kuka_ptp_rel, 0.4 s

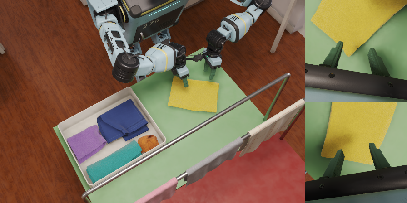R joints 122 16 -117 123 68 -65 34, 377 -28 885, 24 8 -97, 96 -18 22, 55. L joints 92 42 -87 126 62 -76 -17, 405 105 883, 19 -22 -96, -96 18 -23, 55. Torso joints 444. Base. Camera 1148 -583 2372, -44 21 -87, 50 86 -4

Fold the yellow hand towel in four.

R: PTP_REL {A1 1.14, A2 6.64, A3 0.23, A4 -6.37, A5 11.57, A6 8.24, A7 -30.41}
R: GRIP(59.5)
L: PTP_REL {A1 0.51, A2 -4.73, A3 1.89, A4 -1.98, A5 2.20, A6 -4.62, A7 15.47}
L: GRIP(59.5)
